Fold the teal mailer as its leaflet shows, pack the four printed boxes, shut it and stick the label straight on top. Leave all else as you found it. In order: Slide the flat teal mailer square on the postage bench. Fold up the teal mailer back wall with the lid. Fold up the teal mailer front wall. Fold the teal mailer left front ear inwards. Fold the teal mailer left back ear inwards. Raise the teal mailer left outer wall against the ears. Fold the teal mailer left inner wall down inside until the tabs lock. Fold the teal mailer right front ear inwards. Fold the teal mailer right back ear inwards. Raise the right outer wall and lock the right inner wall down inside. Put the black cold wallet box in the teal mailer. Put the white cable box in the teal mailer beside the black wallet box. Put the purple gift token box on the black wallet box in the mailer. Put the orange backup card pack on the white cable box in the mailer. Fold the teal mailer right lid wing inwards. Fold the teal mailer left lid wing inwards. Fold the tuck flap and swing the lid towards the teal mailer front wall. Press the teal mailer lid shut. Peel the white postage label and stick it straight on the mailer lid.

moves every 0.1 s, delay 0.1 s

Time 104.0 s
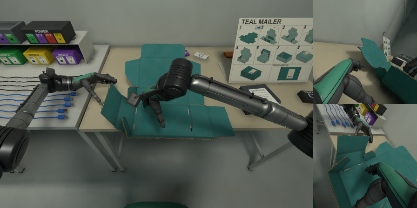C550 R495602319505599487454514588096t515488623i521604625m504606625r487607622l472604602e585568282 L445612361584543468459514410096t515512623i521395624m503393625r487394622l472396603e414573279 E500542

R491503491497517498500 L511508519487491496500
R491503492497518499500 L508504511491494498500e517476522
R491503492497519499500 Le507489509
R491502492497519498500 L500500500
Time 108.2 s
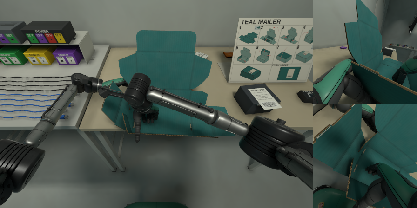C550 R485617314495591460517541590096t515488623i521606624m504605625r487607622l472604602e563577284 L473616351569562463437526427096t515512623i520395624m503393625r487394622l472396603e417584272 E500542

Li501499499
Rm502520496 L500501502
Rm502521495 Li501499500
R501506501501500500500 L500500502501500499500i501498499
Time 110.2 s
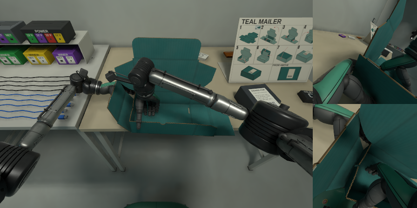C550 R486616324492586449518552584096t515489623i521606624m503606625r487607622l472604602e561569289 L473612344570544444438500422096t514512623i520391623m503393625r487394622l472396603e415583271 E500542

R501503502m501500501 L502495498484497499500m501501500
Rt501507502m501501501 L502494497483496499500i502507503
R501503501498500500500t501508502 L502494498484495500500t503499500i502508503m501503501
Rt501508502 L504494499485494500500
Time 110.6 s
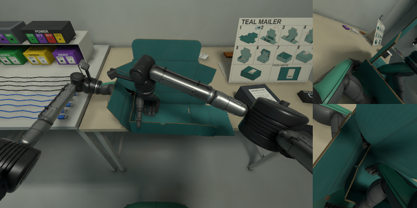C550 R486616324491584447518554582096t515487623i521606624m503604625r487607622l472604602e561568289 L473610343574529439442482421096t513513622i521392623m504391624r487392622l472396603e415583271 E500542

Rt501508502m501503501 L505494499485493500500t505497501i501508503m501505502r500501500e492501494
Rt501507502m501504501 L505493499485491500500t506497501r500502500
Rt501506501 L506493500486490501500t508496501m501506501r500503501
R500503500500500500500t501506501m502505500 L506494499490490502500t510496502r500504501
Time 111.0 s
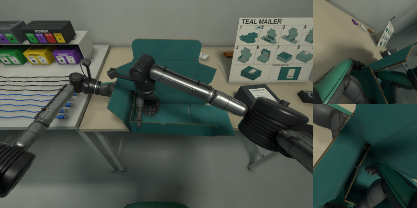C550 R486616325491584446519554582096t514486622i521606624m503603626r487607622l472604602e561568289 L474608344581517444452464420096t507512622i522396625m504391625r488390620l472396603e411584267 E500542

R500502500502500500500t502506501m502506499 L507495498495489502500t515497502i499503501m500506501r499505502
Rt504505501m503507499 L507496498497491502500t519497502i499501500r499506502
R500503501500500501500t506504501 L506497498t522497502m499505501r499507502
Rt507504501m503506499 Lt524498502i499499500
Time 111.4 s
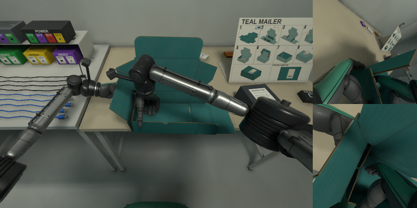C550 R486615325492586449518552584096t511488622i521606624m503605626r487607622l472604602e562568290 L476607344587516453462460417096t504511621i522399626m505393625r488390621l472396603e408586263 E500542

R499504501t508504501m503507499 Lt526498502i499498499m499505501r498508502
Rt508503501 Lt527498501i498497499m498505501
Rt509503501 Lt527498501i499497499r498508502
Rt509503501m502508499 Lr498508502
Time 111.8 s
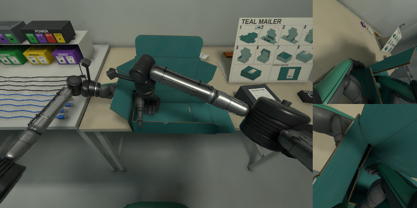C550 R486615325492586449518551584096t512488622i521606624m504605626r487607622l472604602e562568289 L476607344587516453462461416096t506512622i521396625m505393625r489391621l472396603e408586263 E500542

Rt509504501 Lt523497501m498506500r498509502
Rt509504501 Lt526497501r497509502
Rt509504501m503509498 Lt523497501r497509503
Lt522496501m497505501r497509503
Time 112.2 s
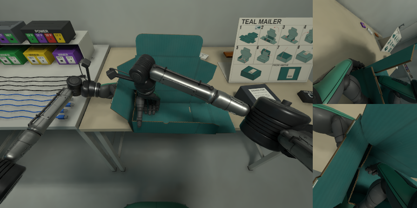C550 R486615325492586449518551584096t515487622i521606624m504605625r487607622l472604602e562568289 L476607344587516453462461416096t508513622i521395624m505394625r488392621l472396603e408586263 E500542

Rm503510498 Lt520496501
Rt508504501m502510499 Lt519496501r497510503
Lt513496502m498506501
Lt518497501r497511503
Lt517497502m499506501
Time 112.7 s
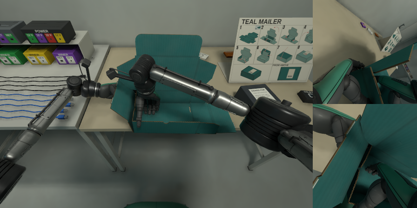C550 R486615325492586449518551584096t516487622i521606624m505608625r487607622l472604602e562568289 L476607344587516454463461416096t505512621i521395624m503393625r487391621l472396603e408586263 E500542

Lt516496502m500506501r499512503
Rm500506499 Lt515496502
Rt506504501 Lt514496501
Rm500505499 Lr499513503
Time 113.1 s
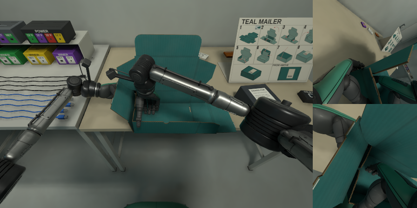C550 R486615325492586450518551584096t516487622i521606624m505609625r487607622l472604602e562568289 L476607344587516454463460416096t504512621i521395624m503393625r487391621l472396603e408586263 E500542

Rm499504500 Lt514496502m501506501
Lr500513503
Rm499503500 Lr500513503
Rt505505501m499503500 Lm501506501r500514503
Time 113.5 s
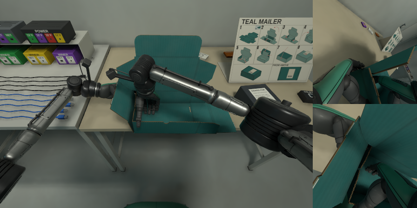C550 R486615325492586450517551584096t516487622i521606624m505609625r487607622l472604602e562568289 L476607344587516454463460416096t503512620i521395624m503394625r487392621l472396603e408586262 E500542

hold
Rm499502500
hold
Rm499501500 Lm500505501
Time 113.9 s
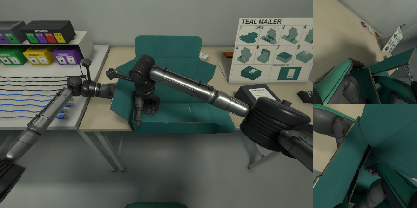C550 R486615325492586450517551584096t516487622i521606624m504609625r487607622l472604602e562568289 L476607344587516454463460416096t503512620i521395624m504394625r487392621l472396603e408586262 E500542

Rt505504501 Lr500514503
Rm499500501
Lm500504501r500515503
Rt505505501m499500501
Rm499500501
Rm499499501
Rt504505501 Lm500503500
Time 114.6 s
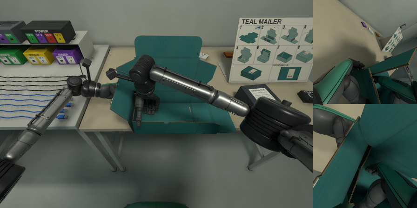C550 R486615325492586450517551584096t515487622i521606624m504608625r487607622l472604602e562568289 L476607344587516454463459416096t503512620i521395624m504395625r488393621l472396603e408586262 E500542

hold
Rm499498501
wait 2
Lm501502500
Rm499497500
Rm499497500 Lr499515503
Rm499497501 Lm500502501
hold
Rm500499501 Lr499516503
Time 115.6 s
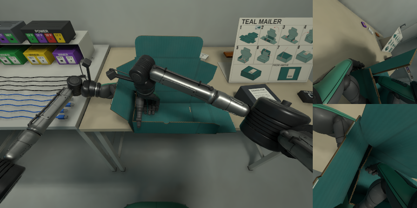C550 R486615325492586449517551584096t515487622i521606624m503605625r487607622l472604602e562568289 L476607344587517454463460416096t504513620i521395624m504394626r488393621l472396603e408586262 E500542

Rt505505501m500500501 Lt515496502m499501500
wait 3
Rm501501500
hold
hold
Rm501502500
Lr499516503
hold
Lm499501500
hold
hold
Rm501503500 Lm500501500r499517503
Lm500501500
Lm500501500
Lm500500501
Lm500500501
L502497498498501501500
Rm501504500 L501498499500504501500m500501500
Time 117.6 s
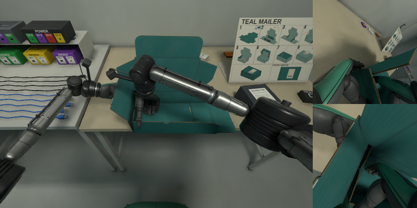C550 R486615325492586449518551584096t515487622i521606624m504605625r487607622l472604602e562568289 L476607344587517453463460416096t504512621i521395624m504393626r488393621l472396603e408586263 E500542

L499499501502507501500r498517503
L497499502503509501500m500501499
L497499502503510501500t511496502
Rm499504500 L497499503504509502500r500516503
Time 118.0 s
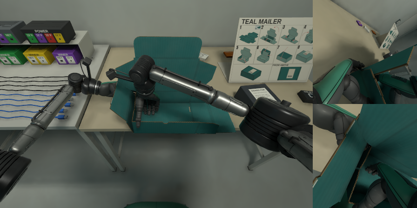C550 R486616325491586449518551584096t517488622i521606624m505606625r487607622l472604602e562568289 L475607344581520444453465419096t511512621i521395624m504394625r485395622l472396603e411583268 E500542

Rt502503501 L496500504506508503500t507497501m500499500r501514503
L496500505508508504500r502513502
Rt501503501m498503500 L496500506508508504500t502497501r502509501
Rm498502500 L497500508508507505500t498497501r501505501
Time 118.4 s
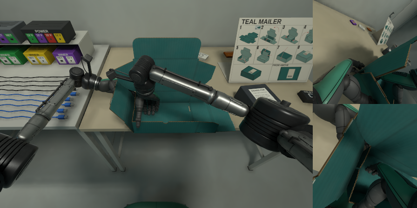C550 R486616325491586449518551584096t517488622i521606624m505607626r487607622l472604602e561568289 L473608346572530438445472422096t517510622i521395624m504394625r487403624l472396603e415579274 E500542

Rt500503500 L497500509507504505500t502499501r501502500
Rm498502500 L499500506t500502501r501499500
Rm498501500 L501500503499498501500t498503500r501497499
L503499500493493498500t499503499i501501500r500491498
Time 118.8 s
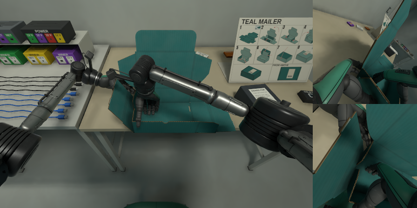C550 R486616325491586449518551584096t516490622i521606624m505608625r487607622l472604602e561568289 L472608349569537438444474422096t516511623i520394624m504394625r488403624l472396603e416577277 E500542

Rt501502501m498501500 L504498498489489496500r499491498
L506498496488487496500r499493499
Rm498500500 L507497495489487496500t501501500
L507497495491488496500r500499500
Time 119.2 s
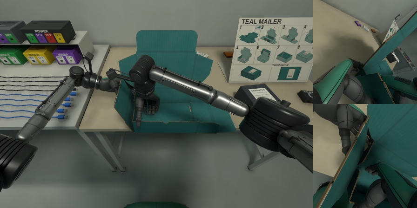C550 R486616325491586449518551584096t516489622i521606624m503607625r487607622l472604602e561568289 L475607348581523446456463418096t515513622i521397625m504394625r487393622l472396603e412582270 E500542

L508498496493488497500i501497499
Rm501500500 L508499497496489498500
L507500496498491499500i500496499
L505500494499495500500t501499500i500497499
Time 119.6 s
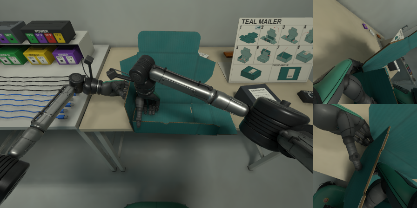C550 R486616325491586449518552584096t516489622i521606624m502607625r487607622l472604602e561568289 L478606347589517459469459415096t515513622i522395624m504393625r487393622l472396603e409586263 E500542

Rm502500500 L503500491t501498500
Rt500503500 L502500490t501498500i500501500e492500493
L501501491t500498501m500502501
L501501494t500498500m500503501r500505501
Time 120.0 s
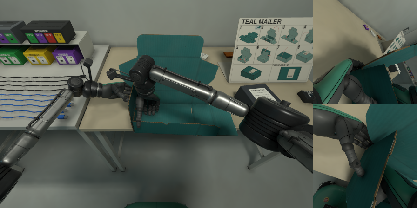C550 R486616325491585449518552583096t516490622i521606624m503606625r487607622l472604602e561568289 L478606344590517461470459414096t516511623i521394624m504392625r488389620l472396603e406587260 E500542

Rm502501500 Lt500497500
Lr499507502
Rm502501501 Lt500497501m500504501r499508502
Lr499509503
Lr499509503
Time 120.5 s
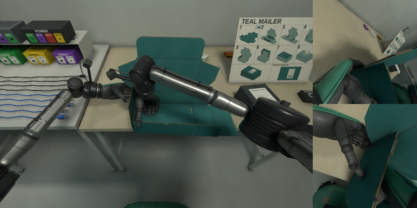C550 R486616325491585449518552583096t515490622i521606624m504606626r487607622l472604602e561568289 L478606344590517461470459414096t516509623i521394624m504392625r488390620l472396603e406587259 E500542

Rm501502500 Lm500504501r499510503
hold
Rt502502501 Lt500499500r499510503
Lr499511503
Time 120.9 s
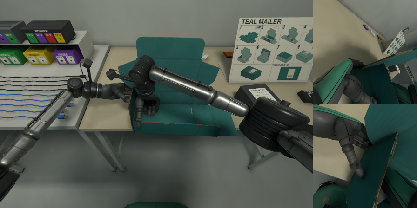C550 R486616324492586449518552584096t515489622i521606624m504605626r487607622l472604602e561568289 L478606344590517461470459414096t516509623i521394624m504393626r488390621l472396603e406587259 E500542

Rm500503499 Lr499511503
Lm499503500r499511503
Rm500504499
Rm500504499 Lr499511503
Rm500505499
Lm500502500r499511503
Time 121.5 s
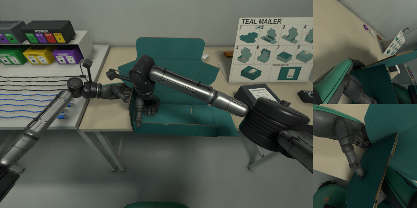C550 R486616324491585448518552583096t515488622i521606624m504606625r487607622l472604602e561568289 L478606344590517461470459414096t515509623i521394624m504395625r487392621l472396603e406587259 E500542

hold
Lr500512503
Rm500505499 Lm501501500
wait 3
Lt501498500
Lr499513503
Lt501498501m499500500
Rm500505500 Lt501499501
hold
Lr500513502
hold
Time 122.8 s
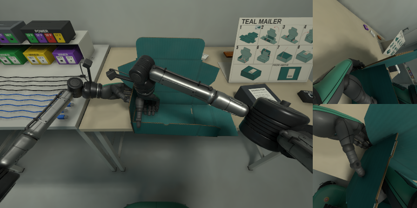C550 R486616324491585449518552584096t515488622i521606624m504606626r487607622l472604602e561568289 L478606344590517461470459414096t516508623i521394624m504394625r487393621l472396603e406587259 E500542

Lt501500499m501500500
L501501497r500513503
Lt501499500m500499500
Lt500500501
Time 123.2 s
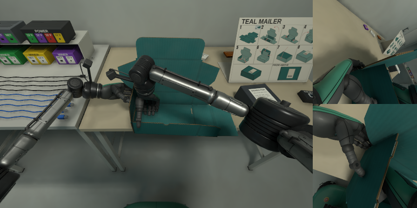C550 R486616324491585449518552584096t515488622i521606624m504606626r487607622l472604602e561568289 L478606344590517461470459414096t516508623i521394624m504394625r488392621l472396603e406587259 E500542

Rm500506499
Rt503504501 Lr499514503
hold
Lt500499499
hold
Rm500506498 Lr500515504
Lt500499501
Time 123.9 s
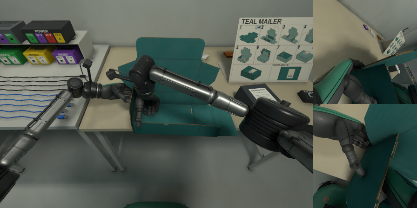C550 R486616324491585449518552584096t515488622i521606624m504606625r487607622l472604602e561568289 L478606344590517461470459414096t516508623i521394624m504393625r487392621l472396603e406587259 E500542

hold
Lt500501501
Lt500502500
Lt500503499
Rm500505500 Lr499515503
hold
Lt500501500
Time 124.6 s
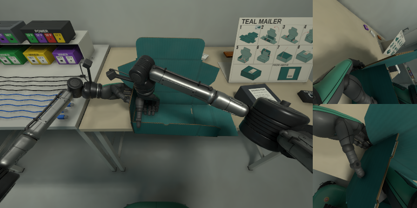C550 R486616324491585449518552583096t515488622i521606624m504607625r487607622l472604602e561568289 L478606344590518461471459414096t516511623i521394624m504393625r488393622l472396603e406587259 E500542

Lt500501500
Rm500505499
hold
Rm500504499 Lr500515503
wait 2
R503500503503503499500t503504501 L501501499r499516502
R505498506507506498500m499504500 L501501501
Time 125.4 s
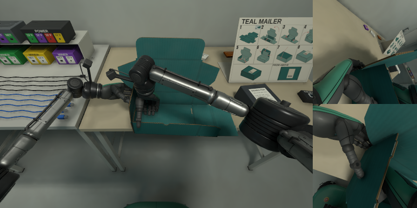C550 R486616324491586450519551584096t515487622i521606624m504609625r487607622l472604602e562568289 L478606344590518461471459414096t515512623i521394624m504393625r488394622l472396603e406587259 E500542

R506496508509508498500m499501500 L501501503498500500500
R506495509510509498500m500497501 L501501503r500513502
R505494510512506497500m501496500 L501500505499500500500
R504492513516503495500m501497500 L501500507499500500500r500512503
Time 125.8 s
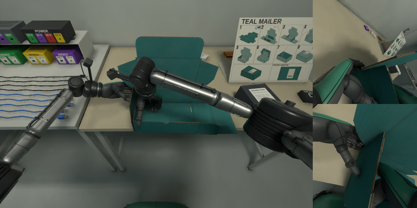C550 R488614328490593465528537589096t516486622i521606624m504608625r487607622l472604602e564568289 L478606346591517462471459413096t515512623i521394624m504393625r487395621l472396603e407586261 E500542

R502491515518501495500 L501500509499499500500
R502491515518500495500 L501501509r500512503
R502491513518500495500 L501501509499499501500r500512503
R502491513518501496500e501492503 L501500509
